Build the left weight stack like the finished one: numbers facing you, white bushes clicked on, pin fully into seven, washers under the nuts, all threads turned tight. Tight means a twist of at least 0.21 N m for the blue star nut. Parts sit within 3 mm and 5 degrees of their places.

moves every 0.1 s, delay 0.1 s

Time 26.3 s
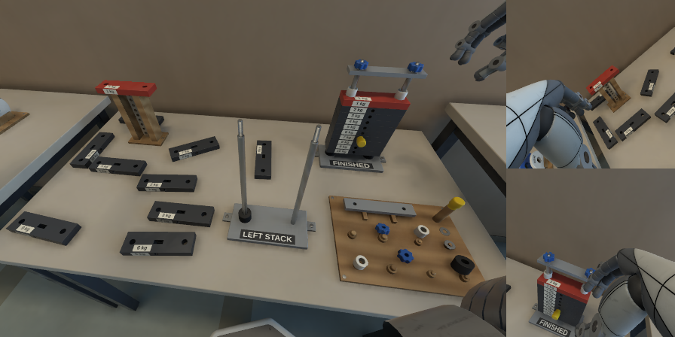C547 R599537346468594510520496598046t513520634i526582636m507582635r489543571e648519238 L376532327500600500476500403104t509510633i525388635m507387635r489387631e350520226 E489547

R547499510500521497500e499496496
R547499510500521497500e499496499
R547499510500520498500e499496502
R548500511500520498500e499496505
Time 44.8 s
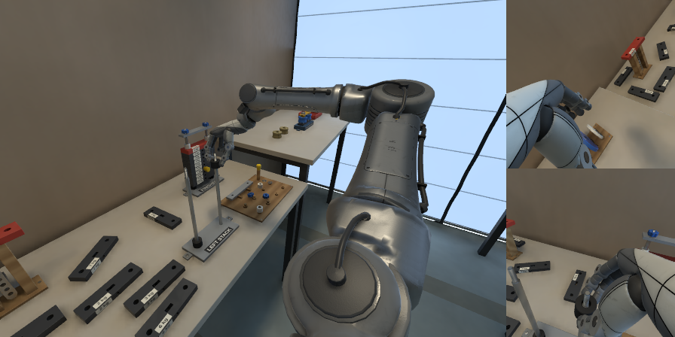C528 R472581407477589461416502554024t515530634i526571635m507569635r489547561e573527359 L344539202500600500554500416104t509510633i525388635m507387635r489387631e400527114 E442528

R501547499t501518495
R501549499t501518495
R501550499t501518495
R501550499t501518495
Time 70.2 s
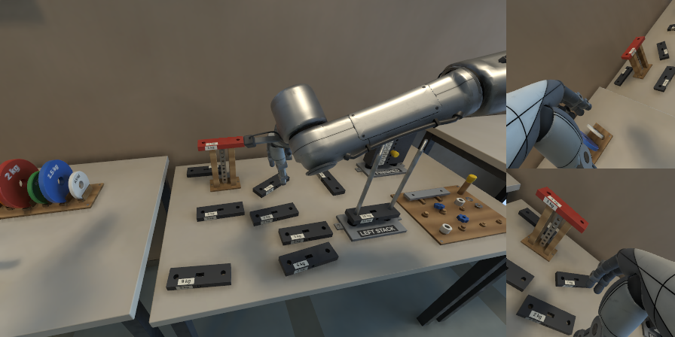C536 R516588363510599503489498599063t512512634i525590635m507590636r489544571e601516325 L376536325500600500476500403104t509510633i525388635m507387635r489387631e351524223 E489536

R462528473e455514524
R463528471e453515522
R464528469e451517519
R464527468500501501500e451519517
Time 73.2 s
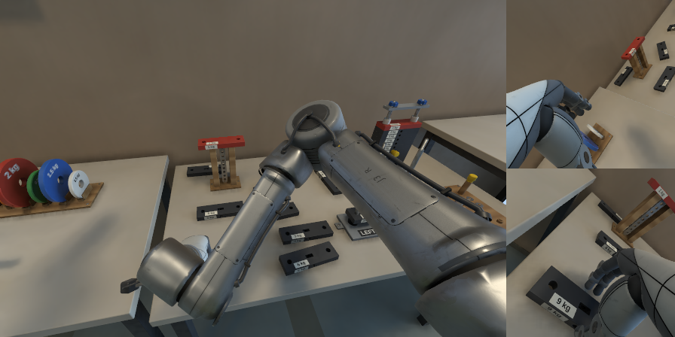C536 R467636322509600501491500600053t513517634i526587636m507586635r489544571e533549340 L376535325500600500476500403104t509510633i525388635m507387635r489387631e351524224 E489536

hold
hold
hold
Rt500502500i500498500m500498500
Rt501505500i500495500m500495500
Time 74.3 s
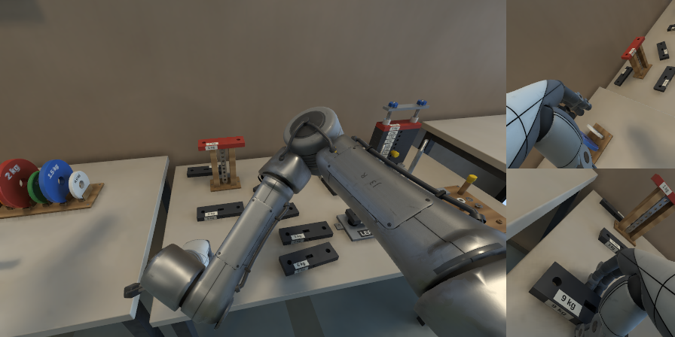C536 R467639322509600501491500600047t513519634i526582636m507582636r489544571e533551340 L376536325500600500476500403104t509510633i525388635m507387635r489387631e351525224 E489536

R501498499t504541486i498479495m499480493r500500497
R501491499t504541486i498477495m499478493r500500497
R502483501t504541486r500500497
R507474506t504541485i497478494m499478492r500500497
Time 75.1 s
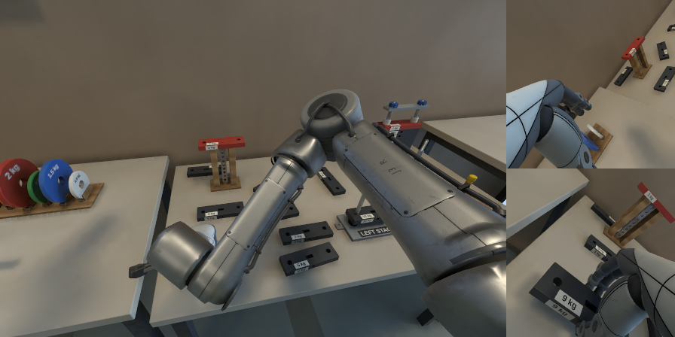C536 R474625329509600501491500600043t514522634i525580636m506581636r489545563e547538342 L376536324501600500476500403104t509510633i525388635m507387635r489387631e351524223 E489536

R530458528t504541485r500501498e546467496
R530457528t504541485e546469493
R529458527500499500500t503541485r500501499e547471490
R529458527t503541485e546473487
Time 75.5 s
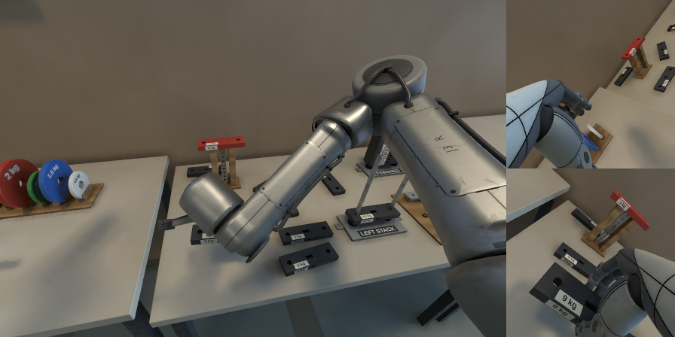C536 R485609340509600501490500599043t514522634i525580636m506581636r489546560e566525339 L376536324501600500476500403104t509510633i525388635m507387635r489387631e351524223 E489536

R530459527501499500500t503541485e543474484
R531458528501499500500t503541485e542474481
R532459527t503541485e541479480
R533460526500499500500t503541485e540483479
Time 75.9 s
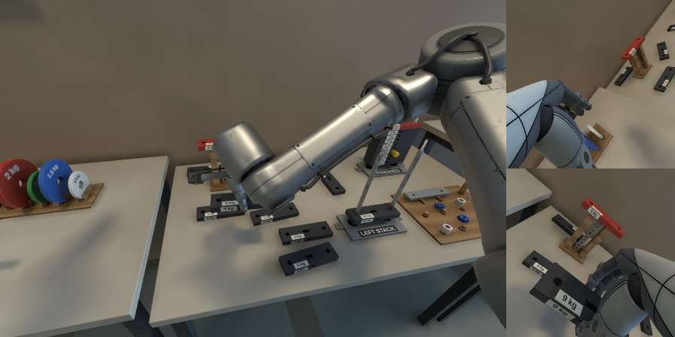C536 R496595351508600501488500599043t514522634i525580635m506581636r489546560e580517334 L376536324501600500476500403104t509510633i525388635m507387635r489387631e351524223 E489536

R536462524t503541485e539486478
R539463522501499500500t503541485e539488476
R542465519t503541485e538490474
R544467517501499499500t502541485e537493473
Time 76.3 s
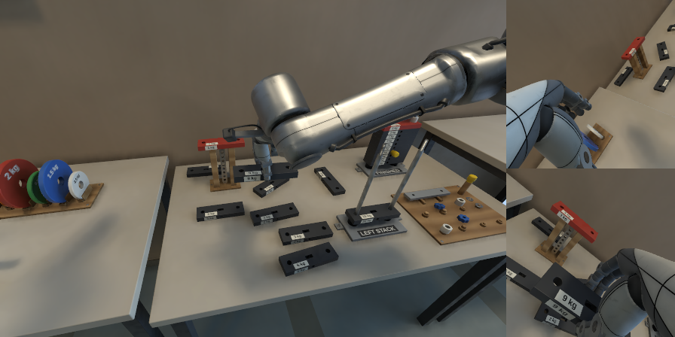C536 R510580361508600501487500599042t514522634i525580635m506581636r489546560e598511324 L376536324501600500476500403104t509510633i525388635m506387635r489387631e351524223 E489536

R547469516500499499500t502541485e537496472
R549473513500499500500t502541485e536499471
R550475511500499500500t502541485e535500469
R552478508t502541485e534503468
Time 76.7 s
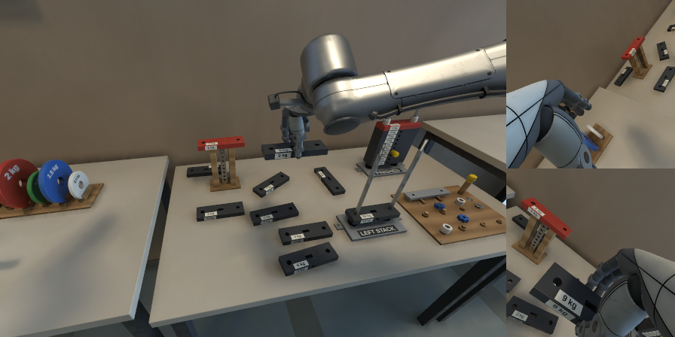C536 R529569368509600501485500599042t514522634i525580635m506581636r489546560e614510312 L376536324501600500476500403104t509510633i525388635m507387635r489387631e351524223 E489536

R553479506501499499500t502541485e531505468
R554482503t502541485e531506466
R554485501500499500500t502541485e527506466
R555487499500499500500t501541485
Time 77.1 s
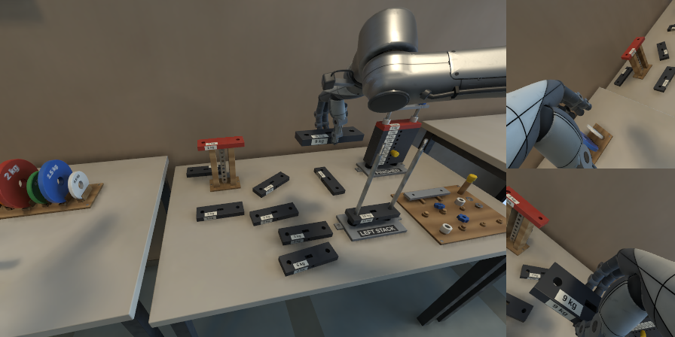C536 R551562372509600502483499599042t514522634i525580635m506581636r489546560e628512298 L376536324500600500476500403104t509510633i525388635m507387635r489387631e350524223 E489536

R555488498t501541485
R555490496t501541485
R554492494500499499500t501541485
R552494493t501541485
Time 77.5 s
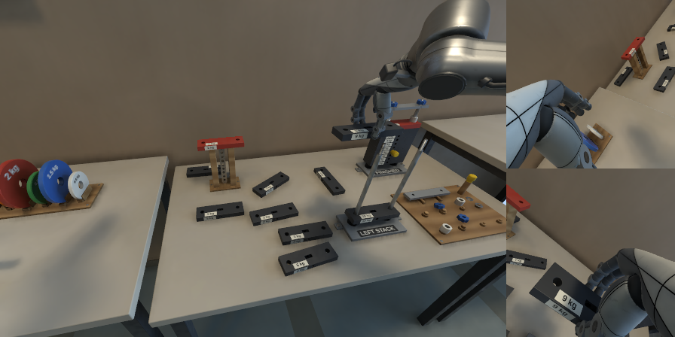C536 R574559372508600502482499598042t514522634i525580635m506581636r489546560e639516283 L376536325500600500476500403104t509510633i525388635m507387635r489387631e350524223 E489536

R546495493t501541485
R535495494t501541485
R523496496t501541485
R511496497t501541485
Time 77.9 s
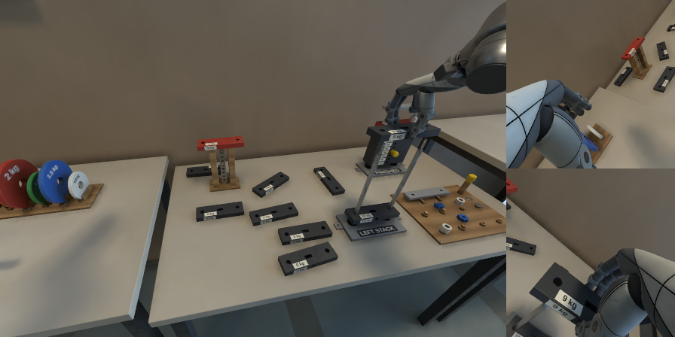C536 R594558369509600502481500598042t514522634i525580635m506581636r489546560e644521269 L376536325500600500476500403104t509510633i525388635m507387635r489387631e350525224 E489536

Rt500541485m500478492
Rt500541485
Rt500540485
Rt500541485
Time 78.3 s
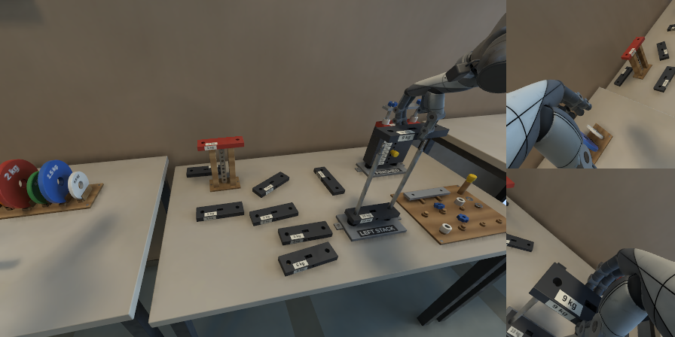C536 R596558369509600502481500598042t514522634i525580635m507581636r489546560e645521269 L376536325500600500476500403104t509510633i525388635m507387635r489387631e350525224 E489536

Rt500541485
R499495498t500540485
R498495497t500540485
Rt500540485
Rt500540486
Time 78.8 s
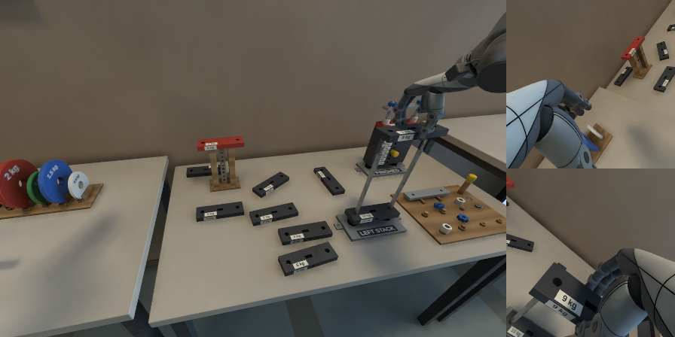C536 R596558369509600502481500598042t514522634i525580635m507581636r489546560e645521269 L376536325500600500476500403104t509510633i525388635m507387635r489387631e350525224 E489536

Rt500540486
Rt500540486
R499498499501500500500t500541486
R499502499504501501500t500541486
R499508498505502501500t500540486
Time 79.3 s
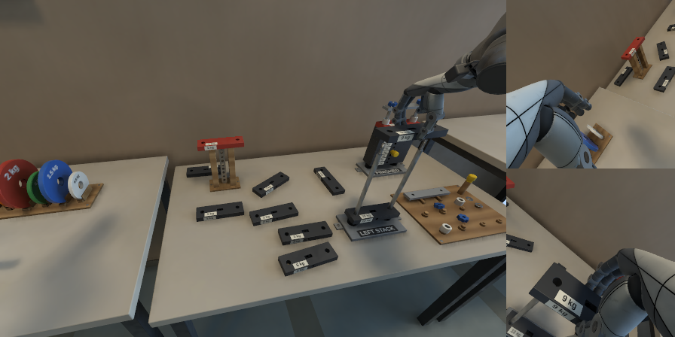C536 R596559369509600504482498598042t514522634i525580635m507581636r489546560e645521268 L376536325500600500476500403104t509510633i525388635m506387635r489387631e350525224 E489536

R499512498504502501500t500540486
R499515498t499541486
R499517498t499541486
R499518498t499541486
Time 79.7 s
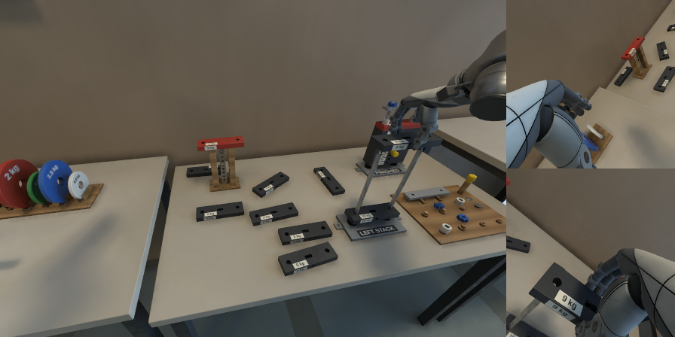C536 R596566369508599507484494598042t514522634i525580635m507580636r489546560e646522266 L376536325500600500476500403104t509510633i525388635m507387635r489387631e350525224 E489536

R500518498t499541486
R500523498t499541486
R500532498t499541486
R499540499t499541486
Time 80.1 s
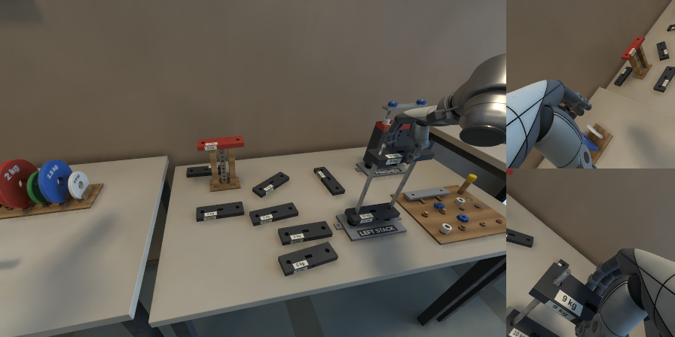C536 R596579369508599507484494598042t514522634i525580635m507580636r489546560e646524266 L376536325500600500476500403104t509510633i525388635m507387635r489387631e350525224 E489536

R499545499t499541486i498479495
R499547498t499541486
R499547498t499541485m499479492
R500547498t499541485
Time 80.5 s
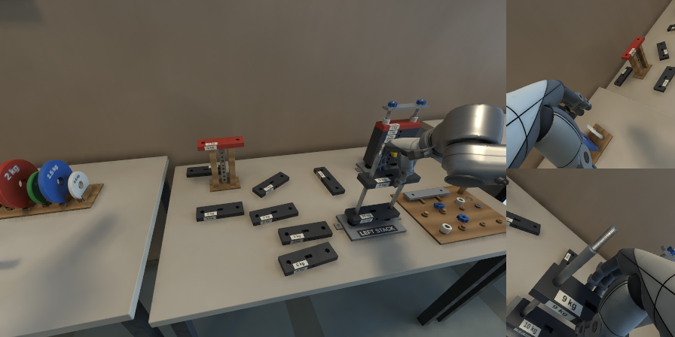C536 R596597369508599507484494598042t514521634i526580636m507580636r489546560e646525269 L376536325500600500476500403104t509510633i525388635m507387635r489387631e350525224 E489536

R500547498t499541485e496507519
R500544498t499541485
R499537499t499540486
R500528498t499541486
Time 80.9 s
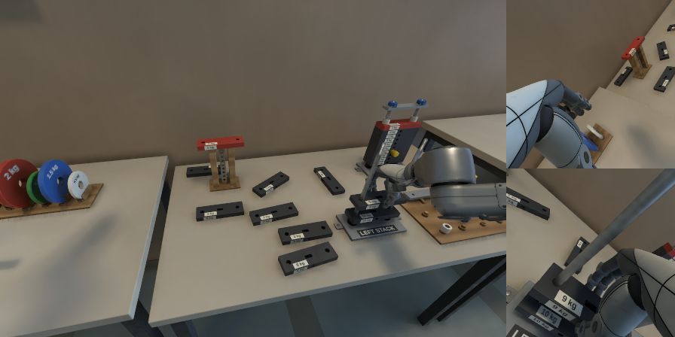C536 R596617369508599507484494598042t514522634i526580636m508580636r489546560e645528276 L376536325500600500476500403104t509510633i525388635m507387635r489387631e350525224 E489536

R500518498t499541486
R500509498t499541486
R499501499t499541485
Rt499541486
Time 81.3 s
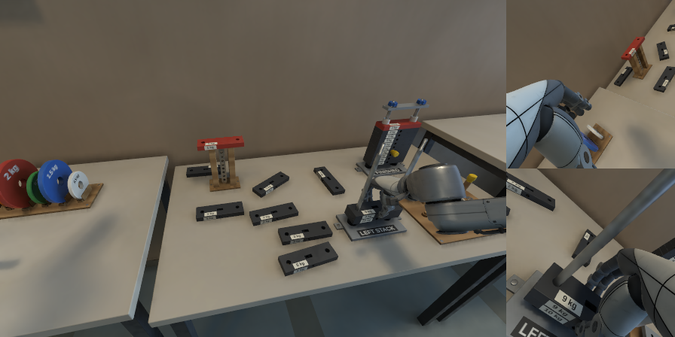C536 R596625369508599507484494598042t514522634i526580636m508580636r489546560e644531280 L376536325500600500476500403104t509510633i525388635m507387635r489387631e350524224 E489536

Rt499541486
R500497499t499541486
Rt499541486
Rt499541486 Lr500507501
Rt499541486 Lr499535497
Rt499541486 Li501500500r499564471
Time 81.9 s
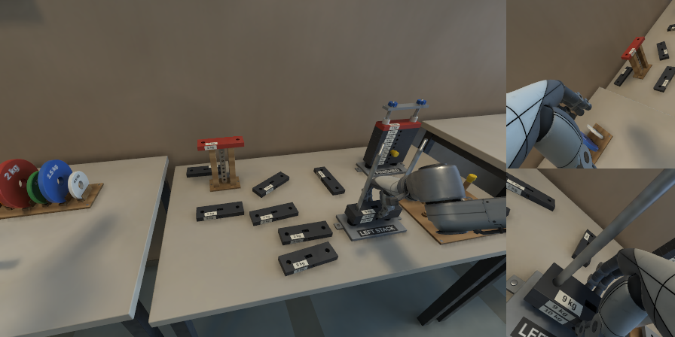C536 R596625369508599507484494598042t514522634i526580636m508580636r489546560e644531281 L376536325500600500476500403104t509510633i525388635m507387635r488401632e350525224 E489536

Rt499541486 Lr500555448
Rt499541486 Lr500527448
Rt499541486 Lr501506474
Rt499541486 Lr501501493
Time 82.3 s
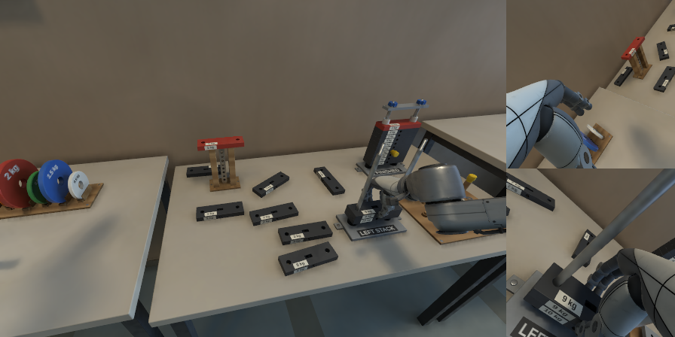C536 R596625369508599507484494598042t514522634i526580636m508580636r489546560e644531280 L376536325500600500476500403104t509510633i526388635m507387635r488456577e350525224 E489536

Rt499541486 Lr501500496
R500500499t498524494i499488497m499488496 Lt501495501i500504501m500503500
Rt500502500i500499500m500499500 Lt501492501i500507501m500507500
R500499498500500500500t500499500i500501500m500501500 Lt502490500i500509500m500509500
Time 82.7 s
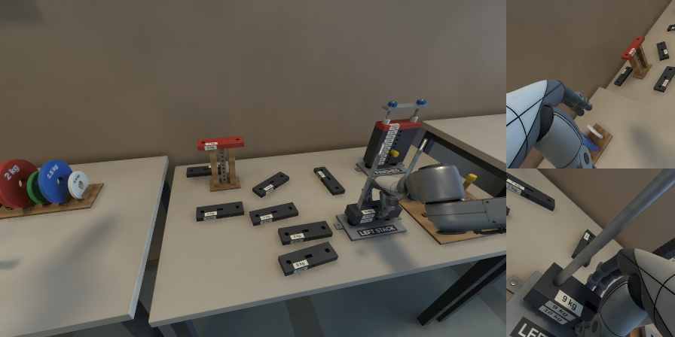C536 R596625369508599508484494598044t514521634i526580636m507581636r489546560e644531281 L376536325500600500476500403097t509505634i526392636m506391635r490456571e350525224 E489536

Lt502490500i500510500m500510500
Ri500501500m500500499 Lt502490500i500510500m500510500
Rt500500499m500501500 Lt502490500i500510500m500511500
Rt499496500i500504500m500504500 Lt501495500i500508500m500505500
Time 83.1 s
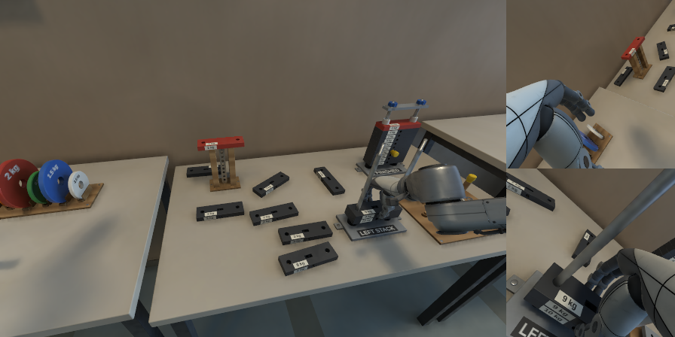C536 R596625369508599508484494598048t513519634i526582636m508583635r489546560e644531281 L376536325500600500476500403071t512492634i526406636m506404635r490456571e350525224 E489536

Rt499492500i499508500m500508500r500498505 Lt501496500i500503500m500505500
Rt499492500i500508500m499508500r500497507 Lt500497500m500502500
Rt499496500i500504500m499504500r500498508 Lt501482499i499507500m500509499r500500498
Rt500499500m499500500r500499506 Lt500499500i500501500m500502500r499500500
